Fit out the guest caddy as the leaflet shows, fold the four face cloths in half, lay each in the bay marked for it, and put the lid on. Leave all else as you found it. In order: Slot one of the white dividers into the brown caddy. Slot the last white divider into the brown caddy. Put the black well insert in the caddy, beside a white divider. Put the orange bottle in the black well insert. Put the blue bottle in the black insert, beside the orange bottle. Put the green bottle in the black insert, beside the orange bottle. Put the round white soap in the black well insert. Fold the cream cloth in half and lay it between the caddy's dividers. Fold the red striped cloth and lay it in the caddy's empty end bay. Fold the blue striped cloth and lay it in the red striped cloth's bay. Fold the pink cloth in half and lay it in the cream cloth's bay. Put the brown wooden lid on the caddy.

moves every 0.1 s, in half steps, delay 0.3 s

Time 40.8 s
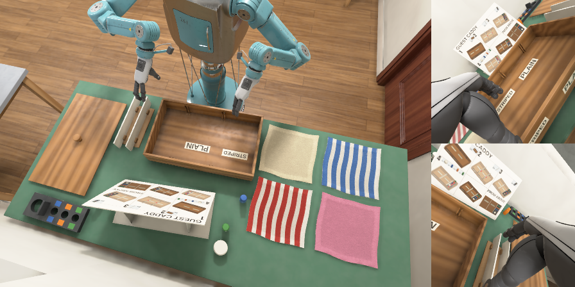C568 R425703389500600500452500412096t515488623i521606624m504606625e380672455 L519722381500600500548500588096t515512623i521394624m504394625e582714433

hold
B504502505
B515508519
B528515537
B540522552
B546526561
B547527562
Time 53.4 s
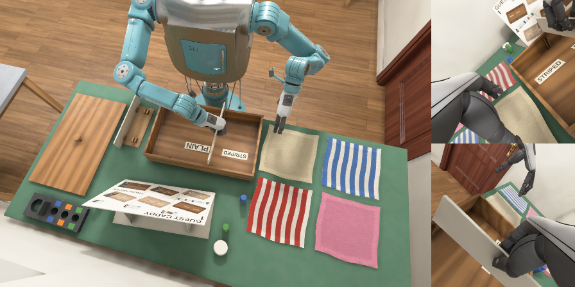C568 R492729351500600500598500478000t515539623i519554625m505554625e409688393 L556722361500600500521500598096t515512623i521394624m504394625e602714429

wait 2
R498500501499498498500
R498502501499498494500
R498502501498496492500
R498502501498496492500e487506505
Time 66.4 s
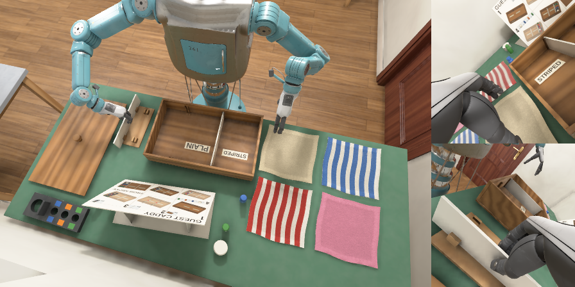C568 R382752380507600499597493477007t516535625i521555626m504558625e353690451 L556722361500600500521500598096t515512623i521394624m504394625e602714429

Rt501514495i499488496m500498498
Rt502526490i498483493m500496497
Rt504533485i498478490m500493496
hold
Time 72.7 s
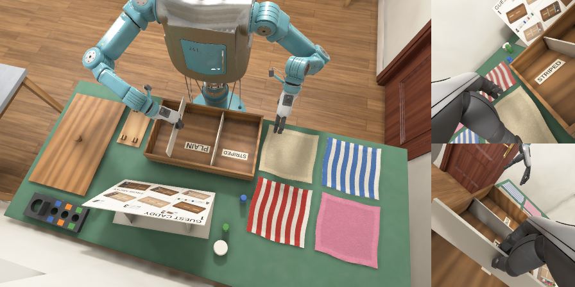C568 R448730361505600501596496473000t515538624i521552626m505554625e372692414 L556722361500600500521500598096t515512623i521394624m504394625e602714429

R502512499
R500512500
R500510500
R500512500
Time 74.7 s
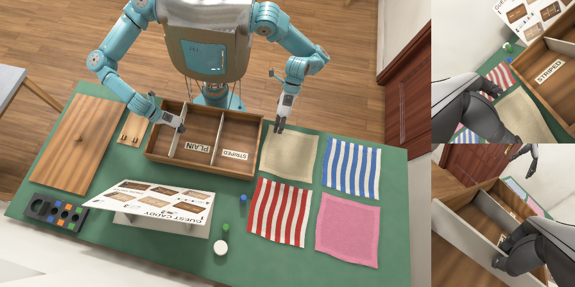C568 R448742361505600500596495473000t515538624i521552626m505554625e373697417 L556722361500600500521500598096t515512623i521394624m504394625e602714429

R500512500
R500512500
R500510500
R500512500
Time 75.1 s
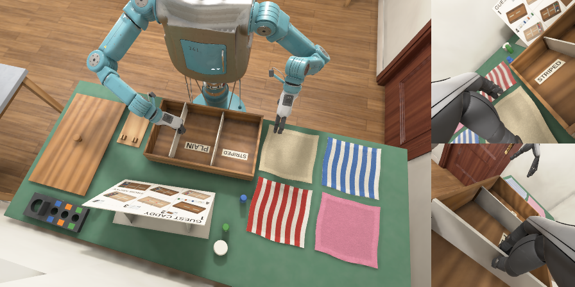C568 R448744361505600500596495473000t515538624i521552626m505554625e373698417 L556722361500600500521500598096t515512623i521394624m504394625e602714429

R500512500
R498512501
R498512501
R500512500
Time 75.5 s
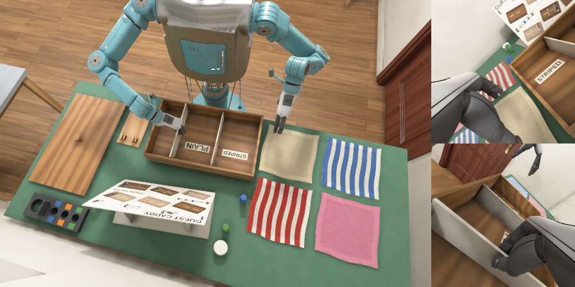C568 R448747361505600500596495472000t515538624i521552626m505554625e373699417 L556722361500600500521500598096t515512623i521394624m504394625e602714429

R500512500t507531485m500492496
R501512502
R499512503
R500512500
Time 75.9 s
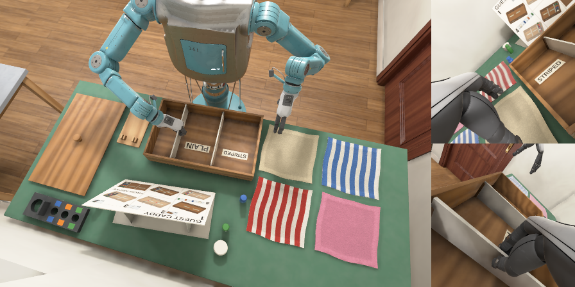C568 R448749361505600500596495472000t515538624i521552626m504554625e373700418 L556722361500600500521500598096t515512623i521394624m504394625e602714429

R498512501
R500500500
hold
R500500500
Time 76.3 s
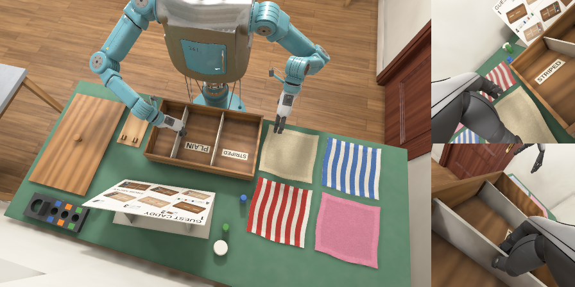C568 R448751361505600499596495473000t515538624i521552626m504554625e374701418 L556721361500600500521500598096t515512623i521394624m504394625e602714429

hold
hold
hold
Rt505524490i498483492m500494497
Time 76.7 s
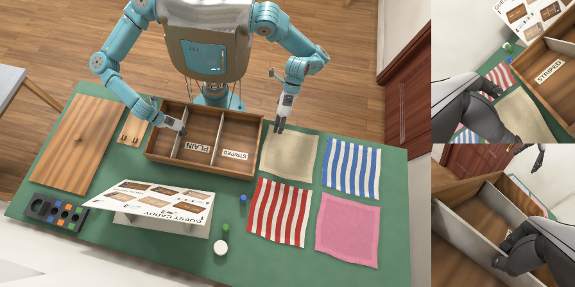C568 R448751361505600500596495473000t515538624i521552626m504554625e374701418 L556722361500600500521500598096t515512623i521394624m504394625e602714429

Rt502508497i500494498m500498499
Rt500499500i499500500m500501500
Rt499499500i498501500m500501500
Rt500499500i499502500m500502500
Rt500498500i499503500m500502500
Rt500495499i499502498m500506500
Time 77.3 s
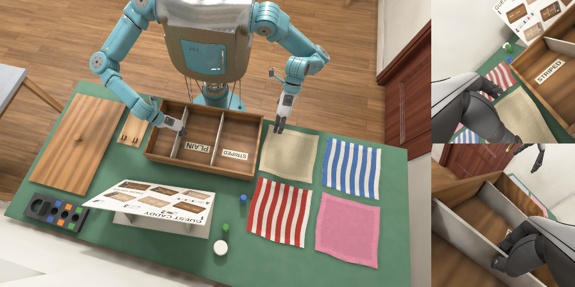C568 R448751361505600500596495472003t516536625i522553627m504555625e374701418 L556722361500600500521500598096t515512623i521394624m504394625e602714429

Rt500489499i500517498m500511500
Ri500519497
Rt500495500i500516498
R500500500i500504500
Ri500498501
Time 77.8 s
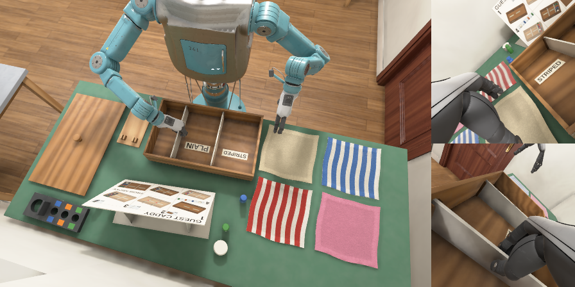C568 R448751361505600500596495472012t515531624i521556625m504561625e374701418 L556722361500600500521500598096t515512623i521394624m504394625e602714429

hold
Ri500498501
hold
hold
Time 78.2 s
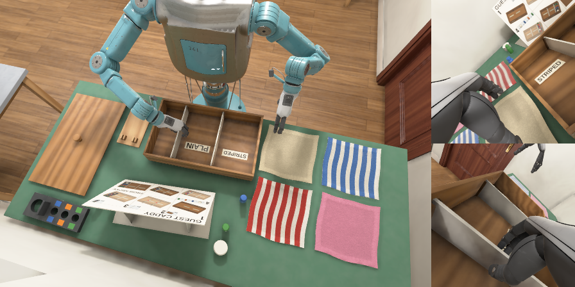C568 R448751361505600500596495472028t515526624i521570624m504567625e374701418 L556722361500600500521500598096t515512623i521394624m504394625e602714429

R500486500m500501500
R500472500t500499500i500501500m500502500
R500456500
R500448500t500498500i500502500m500502500
R499442498498504501500
